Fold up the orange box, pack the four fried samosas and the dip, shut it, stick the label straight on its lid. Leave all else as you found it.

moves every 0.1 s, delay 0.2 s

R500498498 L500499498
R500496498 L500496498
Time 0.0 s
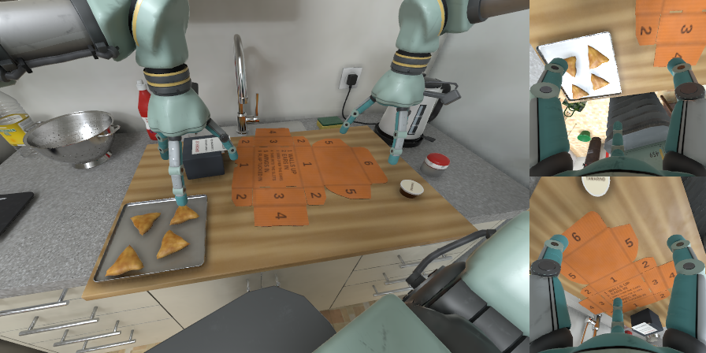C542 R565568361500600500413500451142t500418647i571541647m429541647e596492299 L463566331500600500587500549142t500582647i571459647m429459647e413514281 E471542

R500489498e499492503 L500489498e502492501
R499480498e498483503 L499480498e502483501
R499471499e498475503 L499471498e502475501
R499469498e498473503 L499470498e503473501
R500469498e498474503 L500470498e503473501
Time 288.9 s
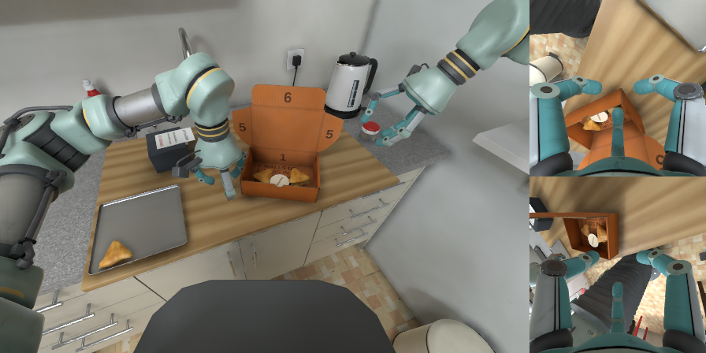C547 R563573355450586508567544440062t500461647i534520647m466520647e622528286 L471596333500600501401500514048t500532633i528484633m472484633e404556318 E500547

L436502466499495500500
L436501466499495500500
L436502466500496500500
L437502466
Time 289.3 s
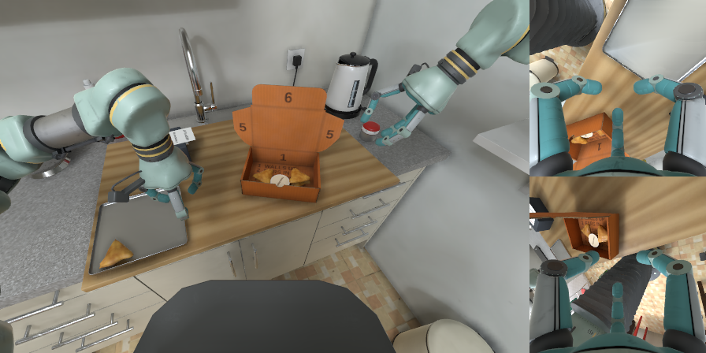C547 R564573355450586508567544440062t500461647i534520647m466520647e622528286 L447598321500600501400500507048t500532633i528484633m472484633e382557303 E500547

L439503467
L443506469
L457514476
L472522484
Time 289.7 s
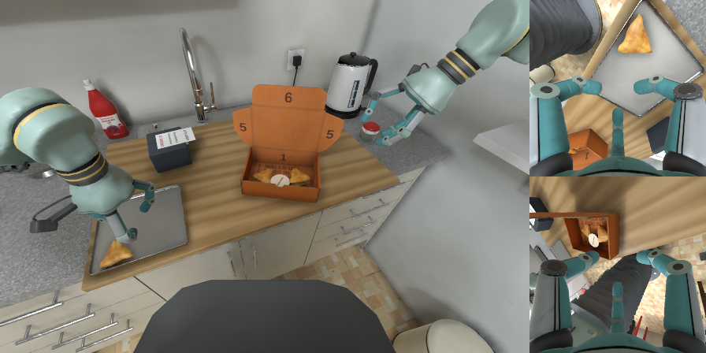C547 R564573356450586508567544440062t500461647i534520647m466520647e622528287 L425599309501600501400500504048t500532633i528484633m472484633e363557279 E500547

L487518492
L495509497
hold
hold
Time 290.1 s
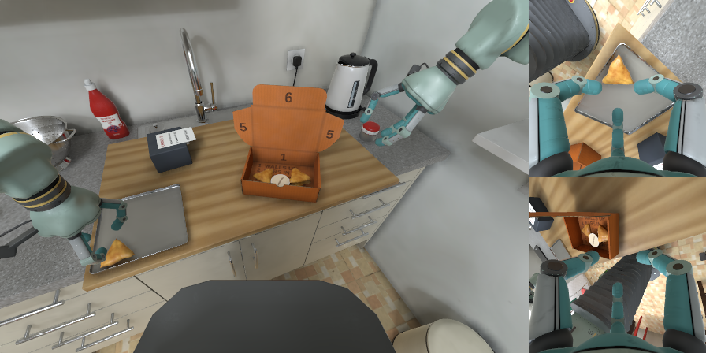C547 R564573356450587508567544440062t500461647i534520647m466520647e622528287 L412605303500600501400500504048t500532633i528484633m472484633e356557262 E500547

hold
hold
hold
L502499499
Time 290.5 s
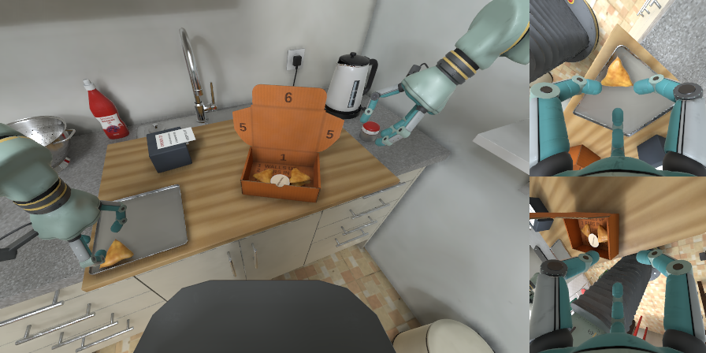C547 R564573356450587508567544440062t500461647i534520647m466520647e622528287 L412606303500600500400500504048t500532633i528484633m472484633e355557261 E500547

hold
hold
hold
hold
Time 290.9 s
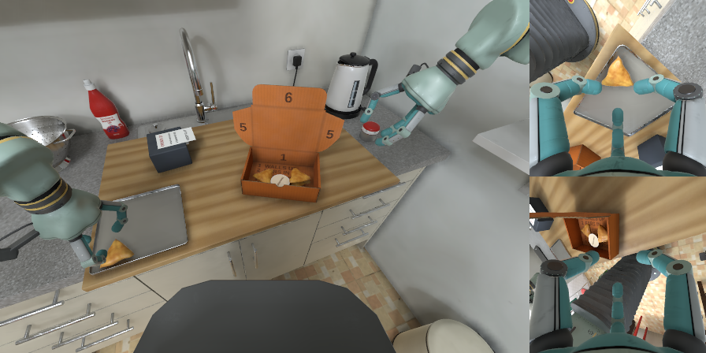C547 R564573356450587508567544440062t500461647i534520647m466520647e622528287 L412606303500600501400500504048t500532633i528484633m472484633e355557262 E500547

L501515499
L501530499
L501536499
L500530500500501500500
L499519503
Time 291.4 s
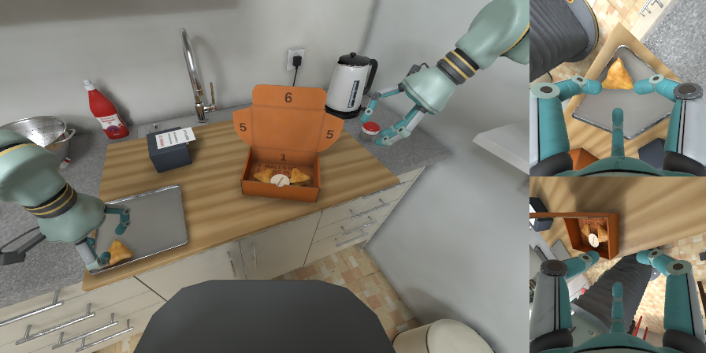C547 R564573356450587508567544440062t500461647i534520647m466520647e622528287 L412611303500600501400500504048t500532633i528484633m472484633e355559262 E500547

L498510507
L498504511
L499501514
L499500516
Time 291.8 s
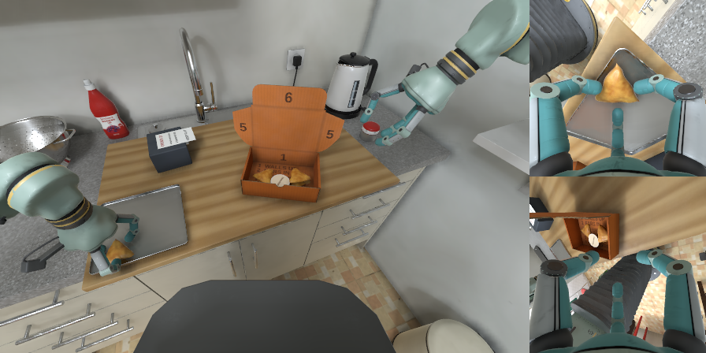C547 R564573356450587508567544440062t500461647i534520647m466520647e622528287 L412619304500600500400500505048t500532633i528484633m472484633e356562262 E500547

L499500515i500500501
L498501509
L499503503
L500504498
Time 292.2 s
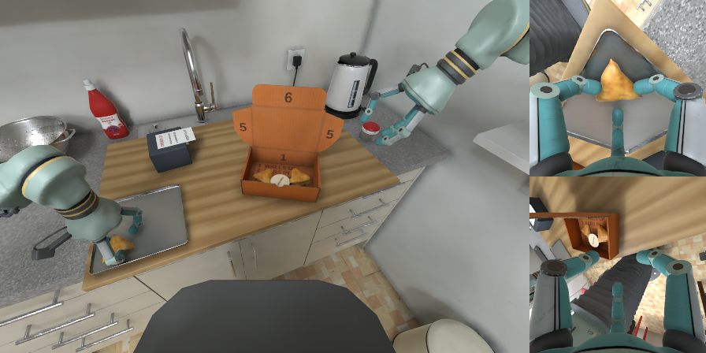C547 R564573356450587508567544440062t500461647i534520647m466520647e622528287 L412620310500600500400500505048t500532633i528484633m472484633e357563265 E500547

L501504496
hold
Lt500499501
Li501500500
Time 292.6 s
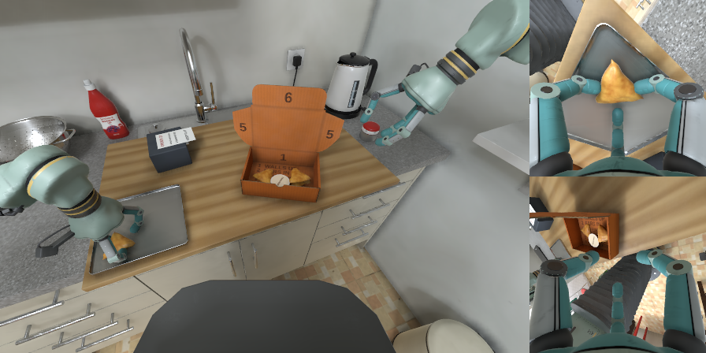C547 R564573356450587508567544440062t500461647i534520647m466520647e622528287 L411621311500600500400500505048t500533633i528484633m472484633e357563265 E500547

Lm500499500
hold
Lm503502499
Lm504502499
